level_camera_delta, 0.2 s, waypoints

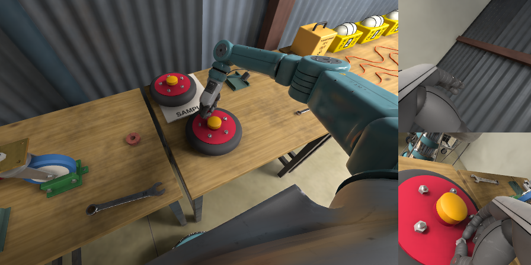R 38 478 434, 0 100 0, -61 -1 -79, 1, tips 18 34 106, 18 58 107, 6 43 73. L -552 -97 72, -34 -2 94, 90 26 34, 96, tips 15 12 123, 21 -106 124, 4 -106 125. Base. Head -25 54. Camera 534, 0 81 59, 100 0 0

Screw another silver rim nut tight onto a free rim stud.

R502500501500555499499t500505498i500497499m500500498 L500500499 B500500500
